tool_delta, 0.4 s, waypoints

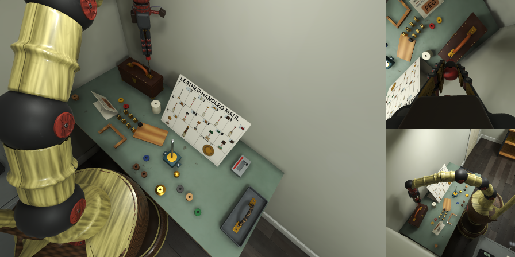R -161 571 763, -1 100 0, -19 0 98, 31. Base. Camera 886, 10 87 49, 99 -12 0

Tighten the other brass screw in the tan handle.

R501498504500500474491
